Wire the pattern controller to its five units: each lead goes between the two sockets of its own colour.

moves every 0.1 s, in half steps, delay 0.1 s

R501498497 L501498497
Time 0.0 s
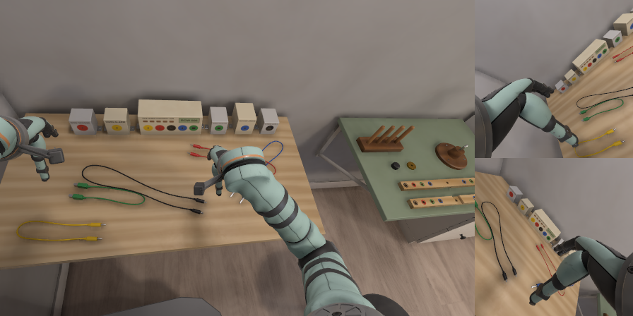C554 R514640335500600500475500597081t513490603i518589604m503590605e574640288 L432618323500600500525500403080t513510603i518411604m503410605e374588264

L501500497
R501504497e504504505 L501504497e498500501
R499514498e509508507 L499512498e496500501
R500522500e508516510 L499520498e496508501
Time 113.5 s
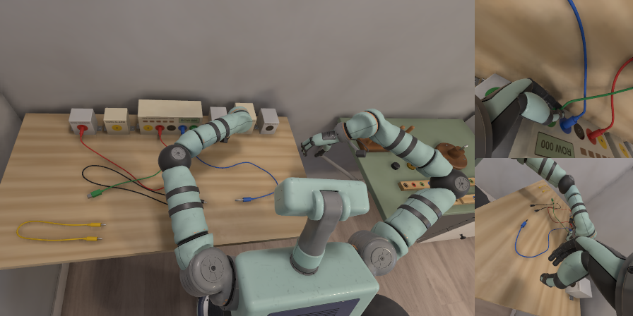C554 R597671384499600500400499508027t513520604i518559605m504559605e682637347 L497702413403525503475407472004t513470604i516457605m504448605e487661355

L491494510i501513494
L499502504500500500500t501483494i501509496m500506498
Lt501492498i502502498m500504499
Lt500497500i502495501m500503501
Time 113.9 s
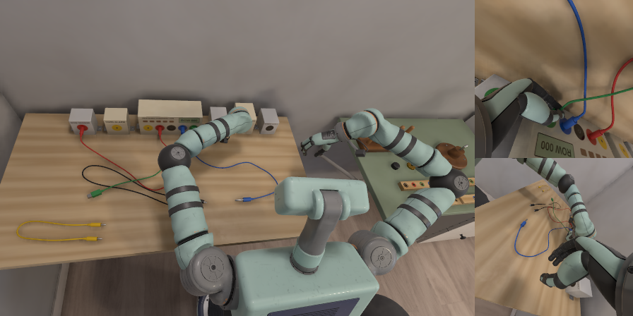C554 R597672385499600500400499508027t513520604i518559605m504559605e682637347 L498703413403525503476407472005t513471605i515458605m504450605e486661355

Lt498497500i501494501
Lt497495499i501493501
L495496498i500494501m500503499
L494490489503502501500t495493497i500498500
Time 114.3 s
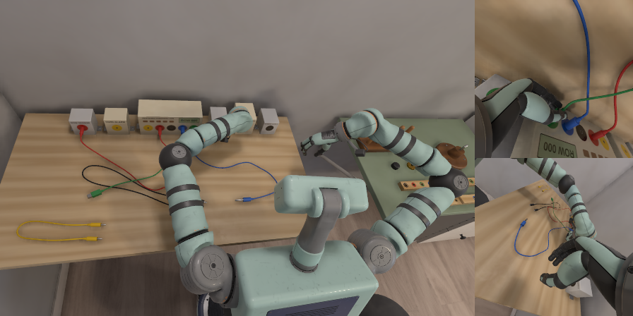C554 R598672385499600500400499508027t513520604i518559605m504559605e682637347 L498703414403525503476407472010t516474606i518453605m504450606e487661355

L507486489t495492497i500501500
L527484492m500505498
L550484492t497494498m500507497
L566484495t499497499m500507496
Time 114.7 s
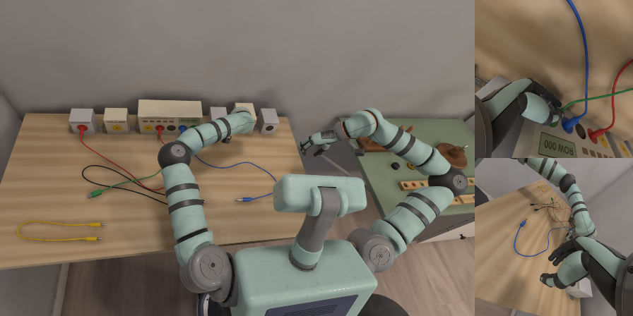C554 R597672385500600500400500508027t513520604i518559605m504559605e682637346 L500702413403524504476407472006t512468604i518451605m503448607e487659355

L563488498t501502501m500501499
L549492501t502503502m500498501
L530496500
L514496497
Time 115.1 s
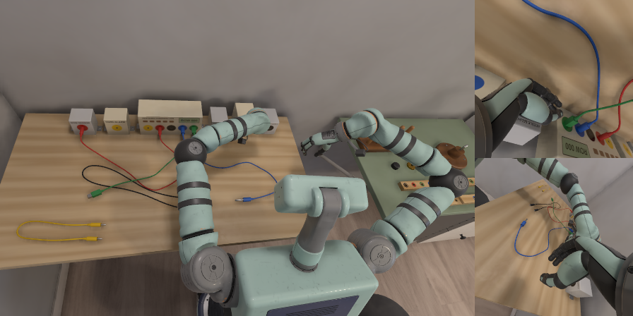C554 R598672385499600500400499508027t513520604i518559605m504559605e682637346 L513699413403524504476407471002t511468604i518452605m503454604e498656357

Lt501501500
hold
L499498498
hold
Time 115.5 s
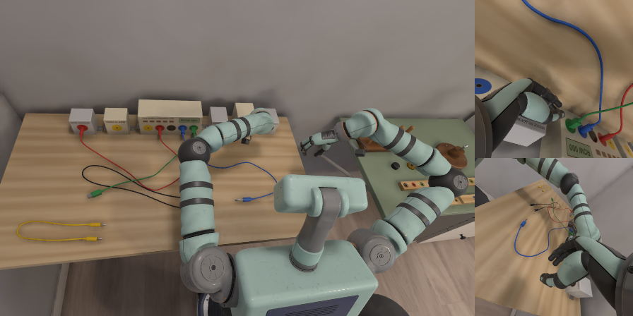C554 R597672385499600500400499508027t513520604i518559605m504559605e682637346 L515699413403524504476407471004t513469605i518452605m503452605e499656358

hold
L499496496
hold
L498496494
hold
L496496495
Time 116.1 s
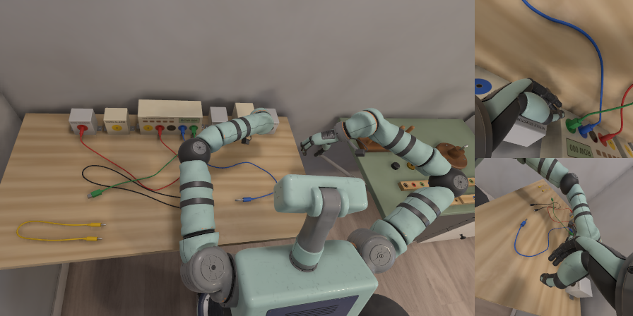C554 R597672385499600500400499508027t513520604i518559605m504559605e682637346 L515699413403524504476407471005t513470605i518452605m503452605e499656358

hold
hold
L487492488t500502500i500497500m500497500
L472484476501496497500t500508500i500492500m500491500
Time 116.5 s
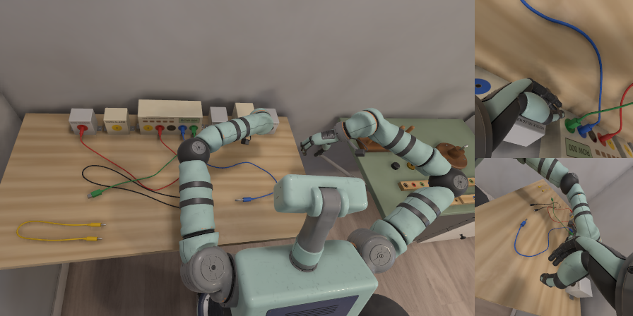C554 R597672385499600500400499508027t513520604i518559605m504559605e682637346 L515699413403524504476407471005t513470605i518452605m503452605e499656358

L450474463502484489500t500511500i500489500m500489500
L429468451501474480500m500491500
L416466443504466475500
L411470441507460472500
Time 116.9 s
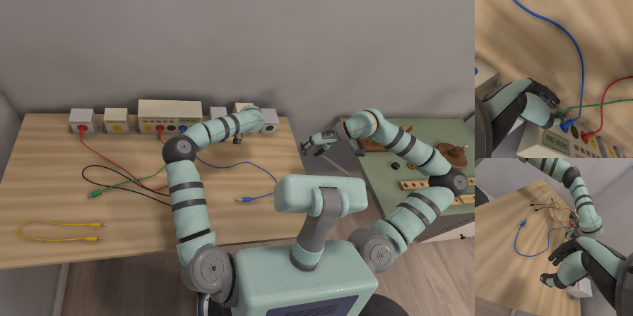C554 R597672385499600500400499508027t513520604i518559605m504559605e682637346 L505695405405532494472410468024t513479605i518442605m503442605e487650352

L409472443511456471500
L410476445513456472500
L413480446516456473500
L413482448518456474500
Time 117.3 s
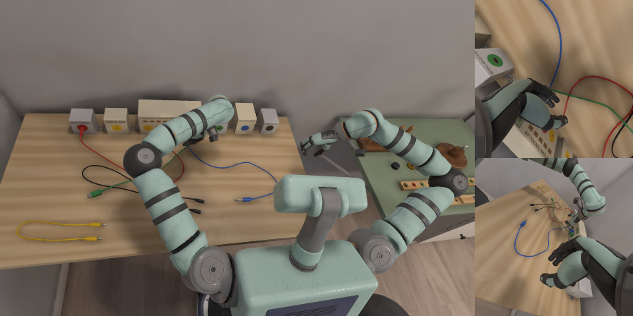C554 R597672385499600500400499508027t513520604i518559605m504559605e682637346 L485690392420552470466420451027t513481605i518441605m503440605e467645338

L414484450520456478500
L417486451523456481500
L418488451524458483500
L418490451526458484500
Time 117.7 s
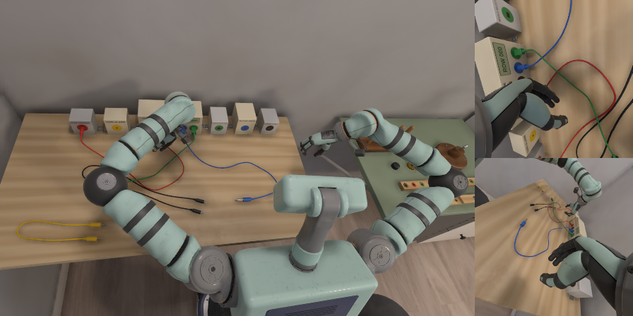C554 R597672385499600500400499508027t513520604i518559605m504559605e682637346 L467688381444571457473436428027t513481605i518441605m503440605e452645318

L418492451528458488500
L420492450529458492500
L420494450530456494500
L420496448531456497500
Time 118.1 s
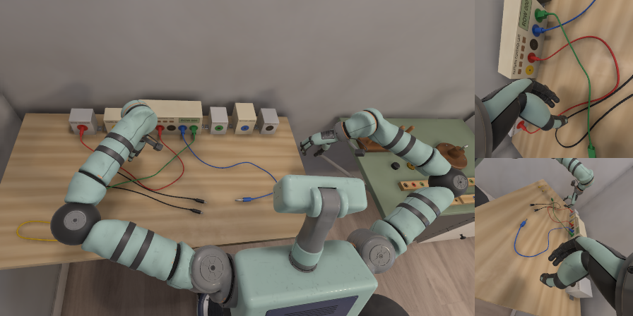C554 R597672385499600500400499508027t513520604i518559605m504559605e682637346 L449687370467585459494455411027t513481605i518441605m503440605e443648297

L420500448530458500500
L420500448529458504500
L419502446530458506500
L416506445529458509500
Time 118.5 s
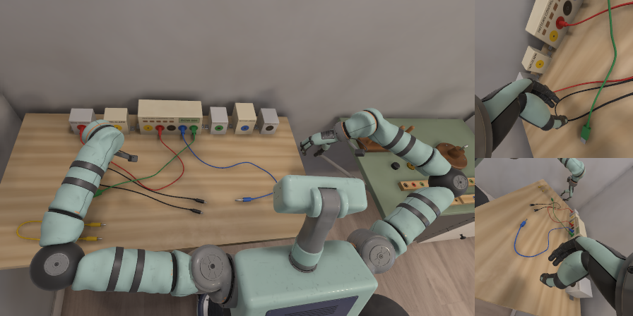C554 R597672385499600500400499508027t513520604i518559605m504559605e682637346 L431688360479594471525477406027t513481605i518441605m503440605e442650277

L416510445526462512500
L422512447521466512500e511512449
L443510461513480508500
L466506476
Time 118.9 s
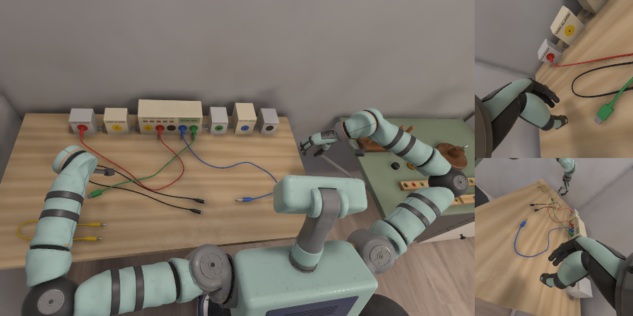C554 R597672385499600500400499508027t513520604i518559605m504559605e682637346 L412691348479597485553498415027t513481605i518441605m503440605e445652262

L483502487
hold
hold
hold
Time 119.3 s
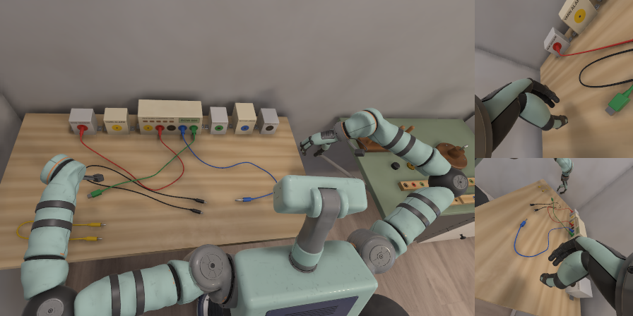C554 R597672385500600500400500508027t513520604i518559605m504559605e682637346 L407692345478597486555500416027t513481605i518441605m503440605e446653259

hold
L504496499
L506496500
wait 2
L502496499
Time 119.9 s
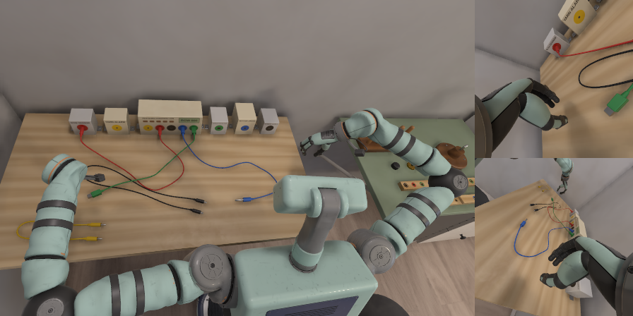C554 R597672385500600500400500508027t513520604i518559605m504559605e682637346 L408692346478597486555500416027t513481605i518441605m503440605e446653259

hold
B500499500
B502492500
B506478500
B510466501
B511462500
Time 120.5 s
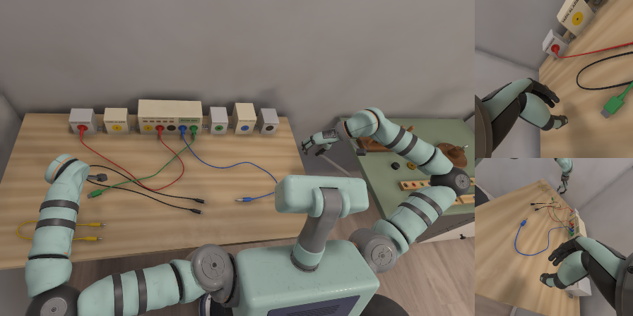C554 R600671386500600500400500508027t513520604i518559605m504559605e686637348 L410693347479597486555500416027t513481605i518441605m503440605e450653261

B509468500
B505483500
hold
hold
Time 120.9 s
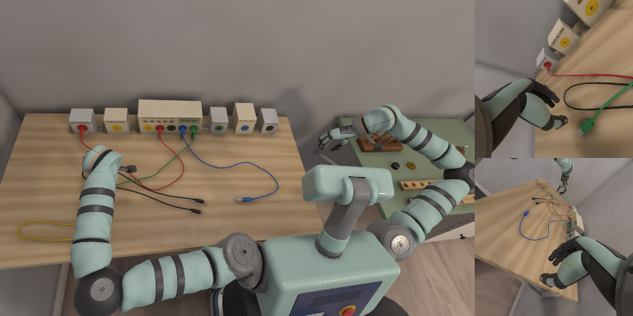C554 R616673394499600499400499508027t513520604i518559605m504559605e698637354 L426691354477596486555501416027t513481605i518441605m503440605e462653267

L494502496
hold
hold
hold
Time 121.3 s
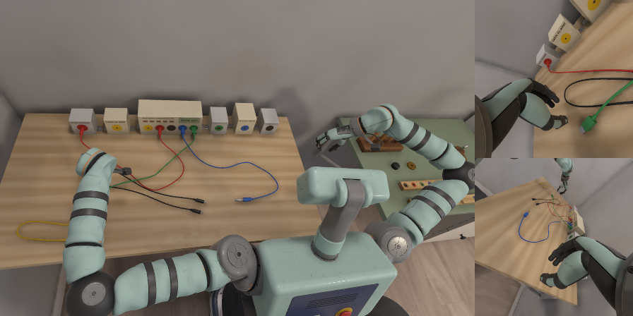C554 R612672392500600500400500508027t513520604i518559605m504559605e698637354 L423693353478597486555500416027t513481605i518441605m503440605e462653267

hold
L502512489502498495500
L508526480507498491500
L510536475509498488500
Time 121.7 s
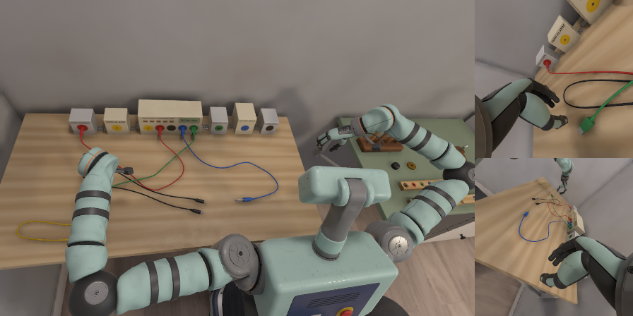C554 R613672393500600500400500508027t513520604i518559605m504559605e698637354 L424694353480597486555500417027t513481605i518441605m503440605e462653266

L508542476507498489500
L507544483505498492500
R502498499 L505540490504498494500
L504532494e497508503
